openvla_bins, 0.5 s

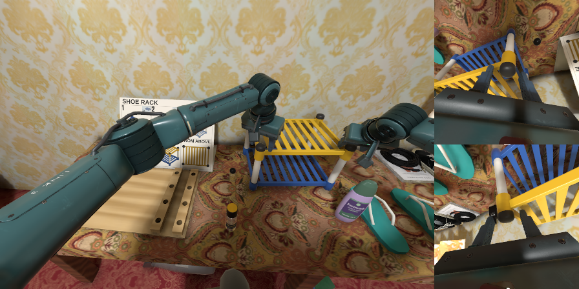R 438 4 571, 23 25 94, -93 -22 29, 52. L 145 -2 573, 18 61 77, -80 -36 48, 52. Base. Camera 563, 0 -80 -60

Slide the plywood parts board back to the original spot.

153 122 81 121 112 115 89 91 124 102 126 117 120 115 128 128 128
